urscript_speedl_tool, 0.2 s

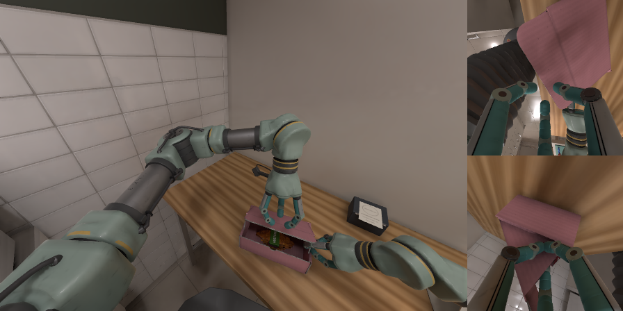R 256 527 277, -43 75 50, -68 9 -72, 5, tips 0 -10 146, 6 1 146, -13 8 149. L 128 377 276, 2 97 -23, 31 21 93, 31, tips 0 23 147, 20 -12 146, -20 -12 147. Base. Camera 1429, 0 52 85, 100 0 0

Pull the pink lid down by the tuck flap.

speedl(in_tool([0.001, -0.001, -0.001, 0.00, 0.00, 0.00]), a=5) # right
rq_move(255) # right
set_thumb([0.000, 0.000, 0.000]) # right
set_index([0.000, 0.000, 0.000]) # right
set_middle([0.000, 0.000, 0.000]) # right
speedl(in_tool([-0.104, -0.002, 0.068, 0.22, 0.55, 0.10]), a=5) # left
rq_move(201) # left
set_thumb([0.000, 0.000, 0.000]) # left
set_index([0.000, 0.000, 0.000]) # left
set_middle([0.000, 0.000, 0.000]) # left
set_base([0.000, 0.000, 0.00])
